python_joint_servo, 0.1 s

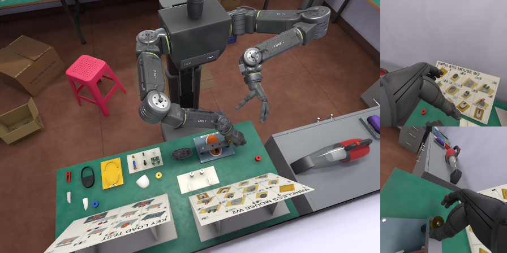R joints 90 18 -122 101 47 -31 57, 473 45 79, 0 0 -100, 59 81 0, 60, tips 13 1 104, 20 73 105, 5 74 105, -8 34 56, -18 33 50. L joints 115 40 -105 133 43 -73 154, 502 35 370, 42 -62 -66, -85 -53 -5, 81, tips 13 10 103, 18 -89 104, 3 -89 105, -11 -90 102, -24 -88 86. Torso joints 785. Base. Camera 823 -335 1028, -46 19 -87, 37 93 0
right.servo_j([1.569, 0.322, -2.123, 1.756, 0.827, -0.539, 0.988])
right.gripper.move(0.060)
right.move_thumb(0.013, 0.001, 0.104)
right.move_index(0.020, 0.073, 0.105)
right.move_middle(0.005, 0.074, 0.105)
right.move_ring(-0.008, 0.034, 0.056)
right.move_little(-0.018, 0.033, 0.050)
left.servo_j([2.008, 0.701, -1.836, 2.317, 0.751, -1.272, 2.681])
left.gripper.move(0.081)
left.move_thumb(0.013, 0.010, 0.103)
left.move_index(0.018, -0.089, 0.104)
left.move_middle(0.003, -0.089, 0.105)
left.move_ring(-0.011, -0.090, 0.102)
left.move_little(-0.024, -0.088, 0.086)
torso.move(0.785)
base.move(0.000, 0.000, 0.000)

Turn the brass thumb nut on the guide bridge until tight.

right.servo_j([1.559, 0.307, -2.109, 1.758, 0.816, -0.559, 1.005])
right.gripper.move(0.045)
right.move_thumb(0.015, 0.007, 0.104)
left.servo_j([2.008, 0.705, -1.837, 2.318, 0.750, -1.270, 2.680])
